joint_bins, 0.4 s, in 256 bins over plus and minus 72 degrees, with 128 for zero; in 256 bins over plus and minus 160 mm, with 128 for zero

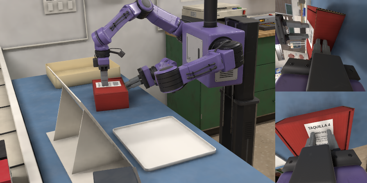R joints 127 4 45 74 -16 -82 72, 559 -33 972, 2 0 -100, -7 -100 0, 36. L joints 80 17 78 126 -126 -131 61, 451 -30 941, 94 -6 -34, -34 2 -94, 8. Torso joints 698. Base. Camera 749 1532 1481, -20 -92 -34, -97 23 -5

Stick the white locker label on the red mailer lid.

137 133 129 148 124 136 134 97 128 128 128 128 128 128 128 25 128 128 128 128
